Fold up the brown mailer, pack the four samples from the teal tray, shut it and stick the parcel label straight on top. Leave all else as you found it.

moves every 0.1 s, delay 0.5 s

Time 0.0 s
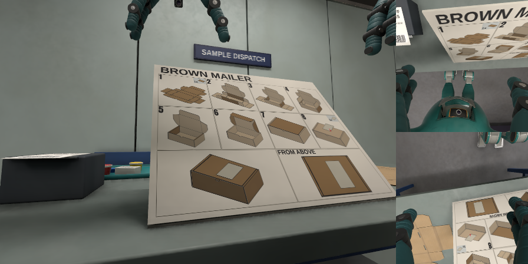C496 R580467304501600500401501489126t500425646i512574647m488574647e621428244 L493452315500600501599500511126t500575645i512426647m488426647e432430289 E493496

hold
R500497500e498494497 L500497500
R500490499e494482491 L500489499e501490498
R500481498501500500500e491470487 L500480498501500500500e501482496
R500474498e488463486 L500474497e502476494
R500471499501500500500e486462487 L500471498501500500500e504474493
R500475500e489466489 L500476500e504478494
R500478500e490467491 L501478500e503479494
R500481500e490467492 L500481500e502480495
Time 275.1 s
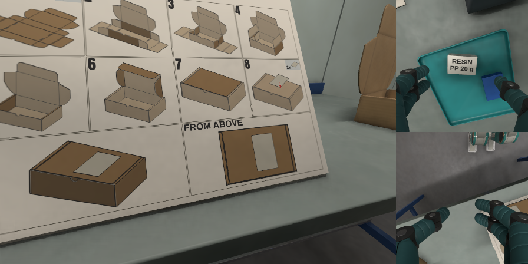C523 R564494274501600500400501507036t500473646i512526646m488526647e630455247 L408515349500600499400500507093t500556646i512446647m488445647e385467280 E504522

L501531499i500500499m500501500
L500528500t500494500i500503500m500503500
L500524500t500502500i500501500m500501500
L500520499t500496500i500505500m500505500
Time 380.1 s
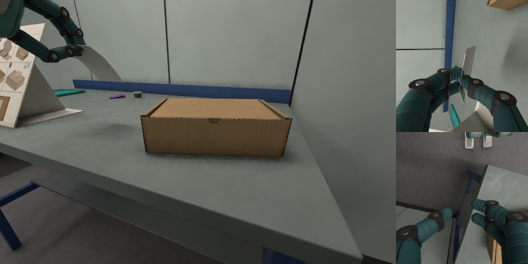C523 R561497286500600500400500508026t500478645i512521647m488521647e626454254 L440492339520542588490591459000t500505645i512494646m488493646e366455249 E504522

R488505542499500505500 L550502494501496499500e544527555
R487504542499501505500 L549502494500496499500e550523551
R487505543499501505500 L549503494500496500500e556521546
R487504543499500504500 L548500495501496500500e558515539
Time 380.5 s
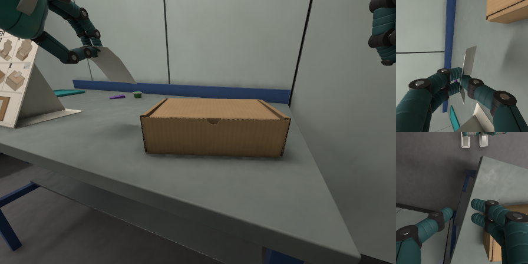C523 R557498298495600497400495508026t500478645i512521647m488521647e621458262 L454493338517542589491591459000t500505645i512494646m488493646e373464264 E504522

R487505543499500504500 L547503494500496500500e558513532
R487506543499500505500 L545504494500497500500e555511525
R487504543500500505500 L542503496e550507518
R488505539500501504500 L537506497500499500500e543506512
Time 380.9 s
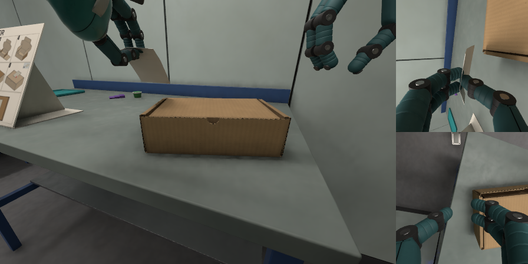C523 R551500317487599494401488509026t500478645i512521647m488521647e612462272 L475493335513541590494591459000t500505645i512494646m488493646e394475286 E504522

R492502525500501503500 L534506497e538506508
R497500509 L532506497e534505506
R500500501 L530507497e531505504
L528506497e529504502
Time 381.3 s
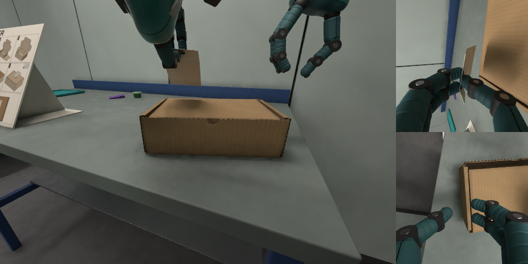C523 R545503338480598491402481509026t500478645i512521647m488521647e599464282 L497495333508541591496591460000t500505645i512494646m488493646e418479297 E504522

L517503498
hold
L500500500
hold
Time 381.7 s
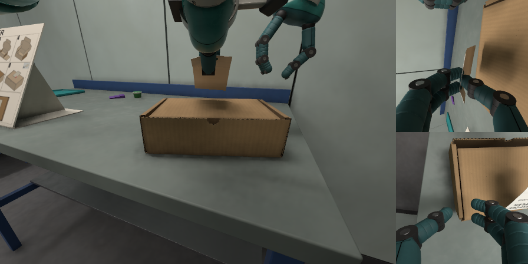C523 R544504342478597491403479510026t500478645i512521647m488521647e594464285 L509497332508541591496591460000t500505645i512494646m488493646e433482300 E504522

hold
hold
hold
R499499500 L499500500
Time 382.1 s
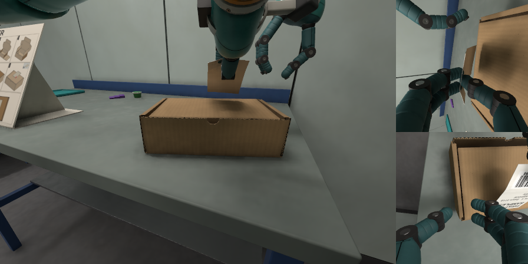C523 R544504342478597491403479510026t500478645i512521647m488521647e594464285 L513498331508540591496591460000t500505645i512494646m488493646e438482300 E504522

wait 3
L498507501498500500500
L495514501497499500500
L495516499496499500500
R498501500 L496515497496500500500
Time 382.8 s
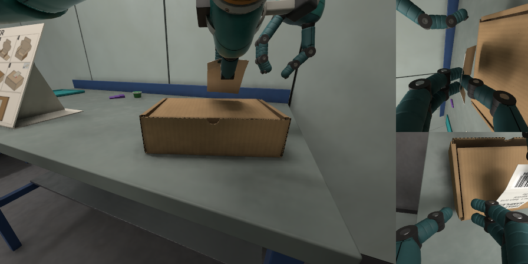C523 R544503342478597492403479510026t500478645i512521647m488521647e594464285 L513498331508540591496591460000t500505645i512494646m488493646e438482300 E504522

R488502501499499499500 L498514496495500501500
R476504503499499497500 L499514495494500501500
R469505504499499496500 L499513494494500500500
R469505503498500497500 L499513493494500500500e500504499
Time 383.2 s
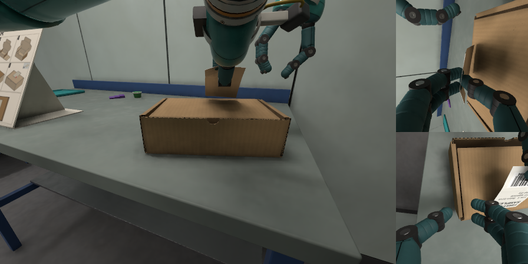C523 R544503342478597491403479510026t500478645i512521647m488521647e594464285 L511504331507545589497589455000t500505645i512494646m488493646e436485300 E504522

R470505503498500497500 L500512493494500501500
R472505503499499497500 L500510494495500501500
R473508503499499496500 L500506496496500500500
R476511502499500496500
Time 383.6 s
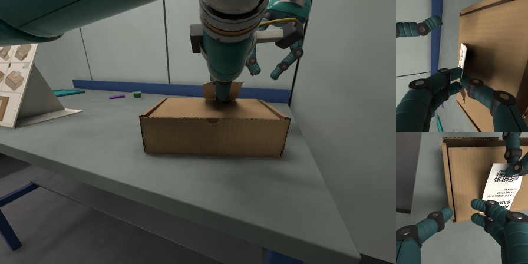C523 R535505343482598490402483509026t500478645i512521647m488521647e586464288 L511509329507551586496586449000t500505645i512494646m488493646e435488299 E504522

R479514500500500496500
R484514500500500496500
R491510500
hold
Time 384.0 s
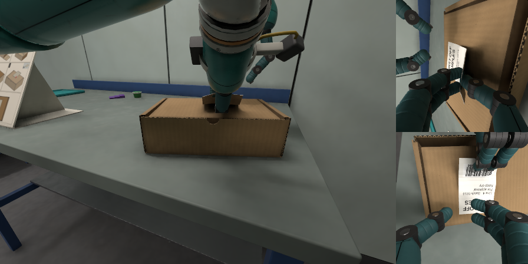C523 R523508344487598487401488509026t500478645i512521647m488521647e573464292 L511514327506557582495582443000t500505645i512494646m488493646e436490298 E504522

hold
hold
L500496502502499500500
L501493504504497500500
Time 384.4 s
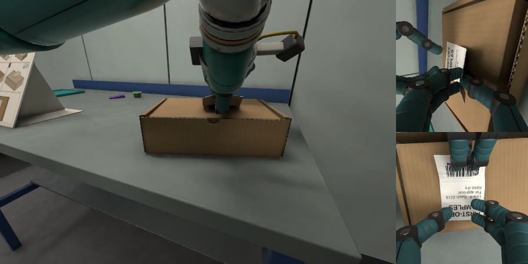C523 R516513345492599486401493509026t500478645i512521647m488521647e565465293 L511514327507558581495582442000t500505645i512494646m488493646e436490298 E504522

L502493504504496500500
L502495503503496500500
L501500500500496500500
L501505498498497500500
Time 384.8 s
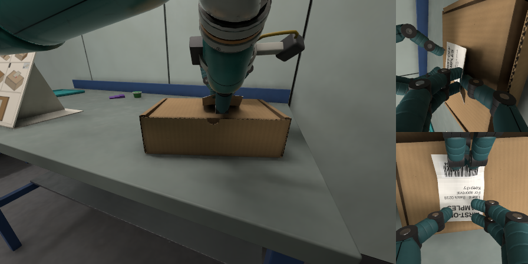C523 R516513345492599487401493509026t500478645i512521647m488521647e565465293 L511513327506557582496582443000t500505645i512494646m488493646e436490298 E504522

L500508497497498500500
L500508496496500500500
L500505497
hold
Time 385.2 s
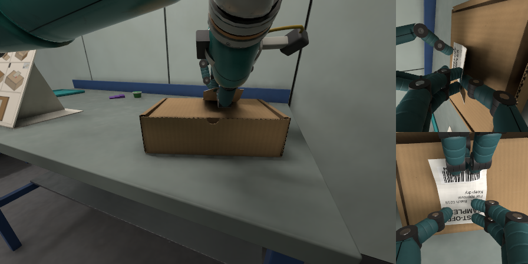C523 R516513345492599487401493509026t500478645i512521647m488521647e565465293 L511511328501554584499584446000t500505645i512494646m488493646e439489299 E504522

hold
R500505500
R499510501
R499512501500499500500e499502500
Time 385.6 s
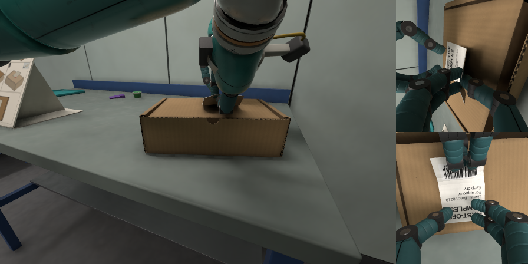C523 R516513345492599487401493509026t500478645i512521647m488521647e565465293 L511514327500557582500582443000t500505645i512494646m488493646e440491298 E504522

R500511501
R500510501
R500511501
R499510501
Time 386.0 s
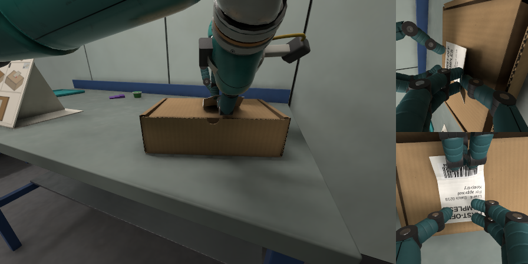C523 R516515345492599486401493509026t500478645i512521647m488521647e565466293 L511514327500557582500582443000t500505645i512494646m488493646e440491298 E504522

R499510501 L500501501t500488494i500510495m500511494
Lt500496498i500504498m500504498
Rt500499502 Lt500501500i500499500m500499500
Lt500502500i500498500m500498500
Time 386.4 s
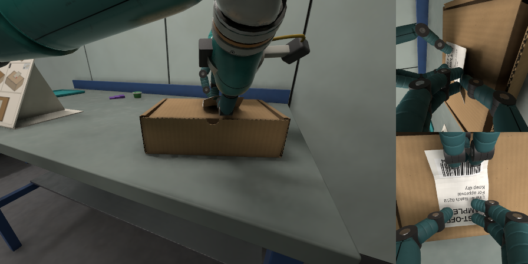C523 R516518345492599487401493508025t500479645i512521647m488521647e564467293 L511514327500557582500582443000t500505645i512494646m488493646e440491298 E504522

Rt500498502 Lt500503500i500497500m500497500
Lt500504500i500496500m500496500
Lt500511500i500492500m500493500
Lt500511500
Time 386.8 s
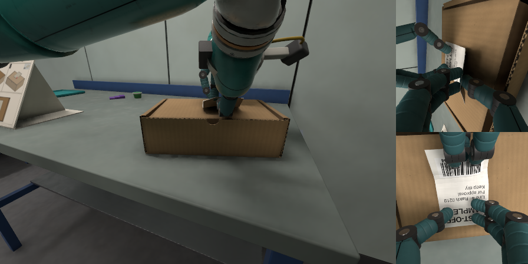C523 R516518345493599487401494508025t500479644i512521647m488521647e564467293 L511514327500557582500582443000t500506645i512493647m488492646e440491298 E504522

Rt500497503 Lt500510500m500496501
hold
hold
Rt500496502 L500500497
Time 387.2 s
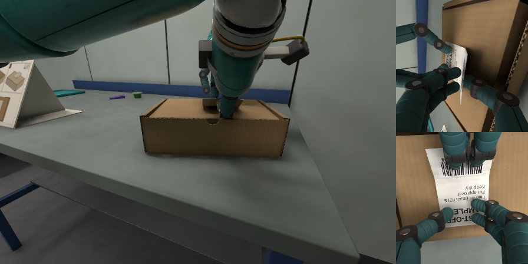C523 R516518345493599487401494508025t500479645i512521647m488521647e564467293 L511514327500557582500582443006t500512645i512489647m488488646e440491298 E504522

L500500494t500501500
L500500491500500500500t500500499
Rt500495502 L499500489t500499500
L499499488t500499499e504496501
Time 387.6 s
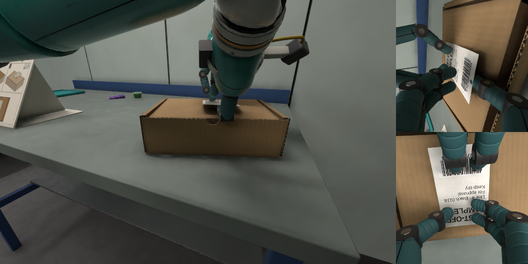C523 R516518345493599487401494508025t500479646i512521647m488521647e564467293 L511514327500557582500582443019t500520645i512484647m488484647e440491298 E504522

L500499489t500498499e504491503
Rt500492503 L501497487e505483504
L500496488t500498500e505475506
Rt500491503 L500496490e505472506
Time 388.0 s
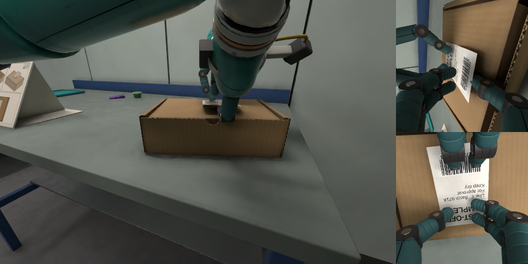C523 R516518345493599487401494508024t500481645i512521647m488521647e564467293 L511514325500557582500582443019t500520646i512484647m488484647e440492298 E504522

Rt500491503 L500497491e505477504
Rt500490503 L500497495499500500500e504485502
Rt500489503
hold
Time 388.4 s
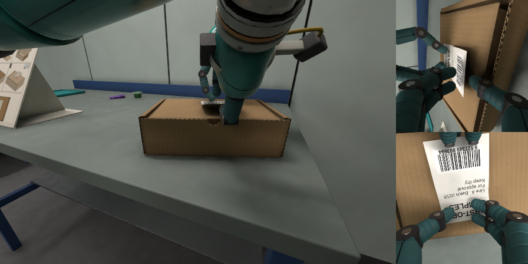C523 R516518345493599487401493508023t500481645i512521647m488521647e564467293 L511513319501557582500582443017t500518645i512484647m488484647e442485300 E504522

Rt500489503
Rt500489503
Rt500489503
Rt500488503
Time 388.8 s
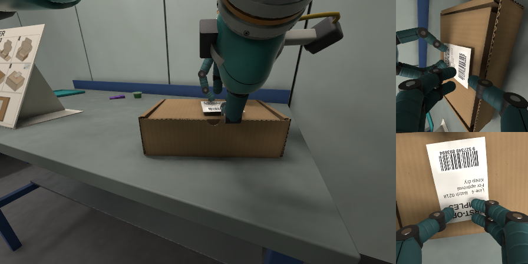C523 R515518345492599487401493508024t500480645i512521647m488521647e564467293 L511512317500557582500582443016t500517645i512484647m488484647e444478301 E504522

L501501502
Rt500488503
Rt500488503
hold
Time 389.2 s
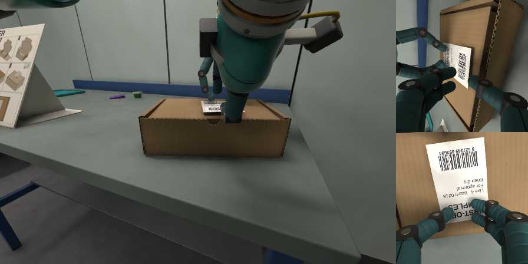C523 R515518345492599487401493508025t500479645i512521647m488521647e564467293 L511512317500557582500582443016t500517645i512484647m488484647e444478301 E504522

Rt500487503
L492499505500496500500e497492501
L478497512502490501500e492477502
L468495517503486501500e488468502
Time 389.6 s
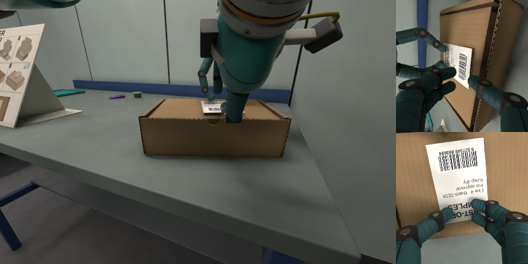C523 R515518345492599487401493508025t500479645i512521647m488521647e564467293 L511512317500557582500582443016t500517645i512484647m488484647e444478301 E504522

L464494518503484501500e486469501
L463495519501488501500t500506501i500495500m500495500e479469499
L461494522e467460495
R501505499500500500500 L459492525499500500500t500508500i500492500m500492500e457462490
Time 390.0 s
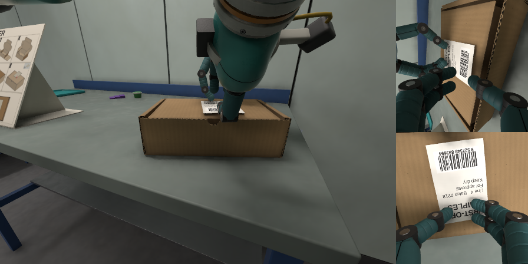C523 R515518345492599487401493508026t500479645i512521647m488521647e564467293 L505511320492555583505583445016t500517645i512484647m488484647e442474301 E504522

R499496497502498499500 L458491526499503499500t500508500i500492500m500492500e447474486
R498492489505498497500t500485503i500503500m500503500 L459491523499505499500e444485482
R498494476509499495500t500495501 L461490518499507500500t500510500i500490500m500490500e446490478
R498500470510500495500t500506499 L462488513500508500500t500503500i500496500m500496500e446488472
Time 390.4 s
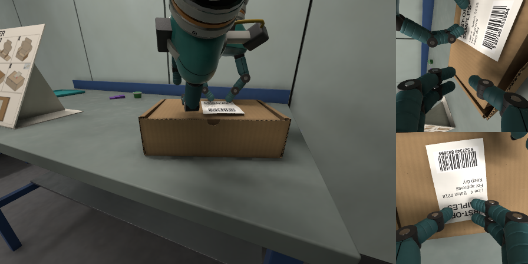C523 R515518345492599487401493508025t500479645i512521647m488521647e564467293 L490508327481553582512584448023t500521646i512481647m488481647e433459301 E504522

R499511479505500497500t500509498 L459489508501511500500t500509500i500490500m500490500
R499515493t500508498 L457486506502513500500t500504500i500496500m500496500
R499513500 L455487503502515501500t500511500i500489500m500489500
R499505500 L455484502503515500500t500503500i500496500m500496500
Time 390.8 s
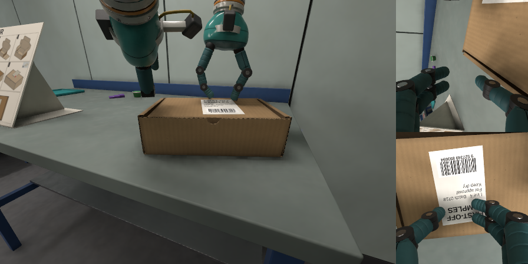C523 R514515338498600497400498505041t500465648i512523647m488524647e570465292 L470503337488555583508583446044t500532646i512470647m488470647e409450293 E504522

R499497500 L456485501503515500500t500510500i500490500m500490500
R499491497t500502500 L460486502503514500500t500514500i500486500m500486500
R500490486 L476491501502509500500
R501495476
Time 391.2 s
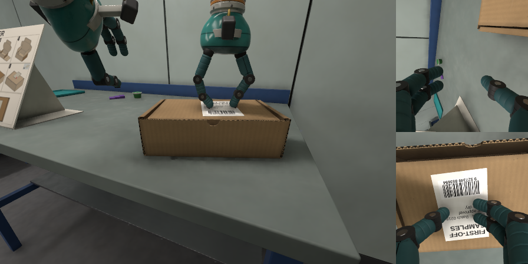C523 R514519335500600501400500505034t500473646i512524647m488524647e574467291 L454498339502553585499585447057t500538646i512464647m488464647e384447274 E504522

R502503479 L501501500
R501509486 Lm500499499
R500513493
R499512498
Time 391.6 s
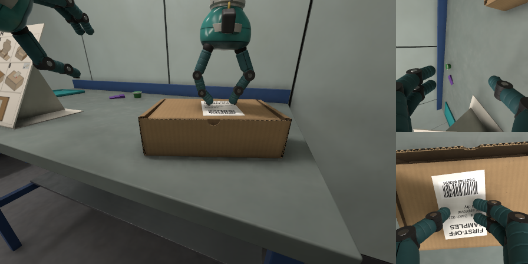C523 R514516332500600500400500505032t500475646i512524647m488524647e576466291 L439492340518550585489587451085t500552646i512450647m488450647e369445250 E504522

R500508500
R500504500
R500496500
R499489500t500505500i500495500m500495500
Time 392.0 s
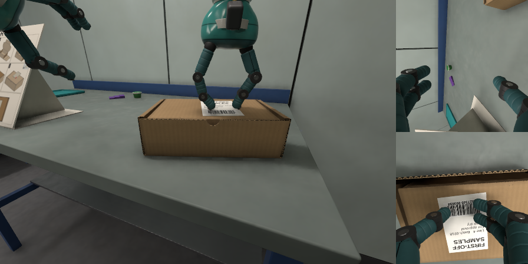C523 R514519326500600500400500505032t500475646i512524647m488524647e580468290 L439492340518550585489587451090t500554646i512447647m488447646e369445250 E504522

R500489500
R500495500t500505500i500495500m500495500
Rt500505500i500495500m500495500
Rt500505500i500495500m500495500
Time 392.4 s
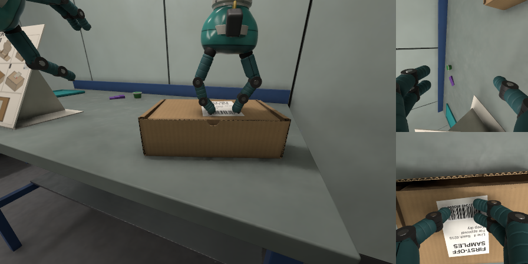C523 R514518325500600500400500505032t500475646i512523647m488524647e579468290 L439493340518550585489587451090t500554646i512447647m488447646e369445250 E504522

Rt500505500i500495500m500495500
Rt500505500i500494500m500495500
Rt500505500i500495500m500495500
Rt500505498i500495498m500495498
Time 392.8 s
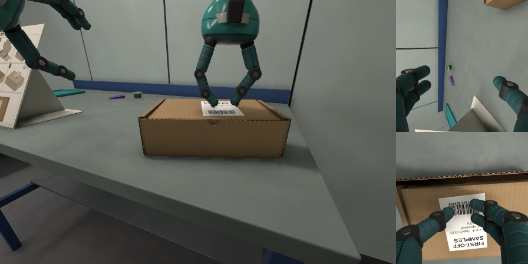C523 R514515326500600500400500505020t500481646i512518647m488519647e579467290 L439492340518550585489587451090t500554646i512447647m488447646e369445250 E504522

Rt500515493i500488495m500488495
R500502500t500504499i500496499m500497499
R500506500t500507497i500494498m500494498
R500510500t500494503i500504502m500504502
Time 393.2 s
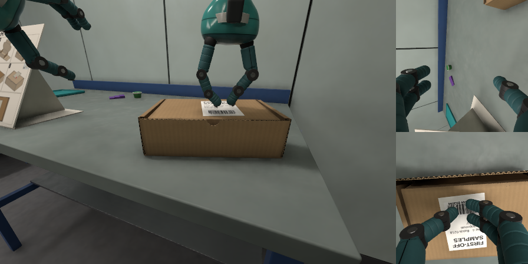C523 R514515326500600500400500505008t500488645i512511647m488513647e579467290 L439492340518550585489587451090t500554646i512447647m488447646e369445250 E504522

R500511500t500494503
R500510500
R500507500
R500504500m500501501
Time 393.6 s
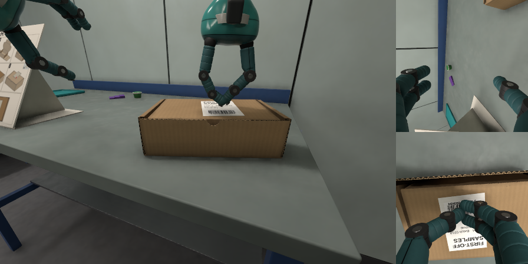C523 R514517326500600500400500505000t500495643i512505645m488506644e579467290 L439492340518550585489587451090t500554646i512447647m488447646e369445250 E504522

R500496500t500497501
R500489504e499490501
R500488520t500498501
R500497531
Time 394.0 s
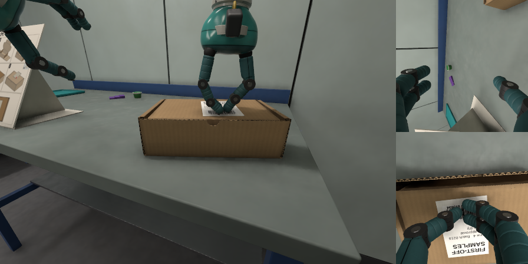C523 R514519326500600500400500505000t500492644i512509646m488509646e579469290 L439492340518550585489587451090t500554646i512447647m488447646e369446250 E504522

R500509523t500501500
R500516509t500501500
R500511501
R500505500
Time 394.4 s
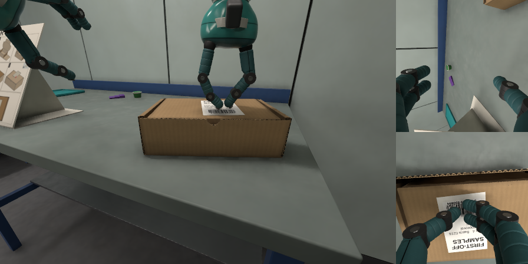C523 R514515329500600500400500505004t500489645i512509646m488510647e577466291 L439492340518550585489587451090t500554646i512447647m488447646e369445250 E504522

R500497500
R500490504
R499489519t500499500
R499497530
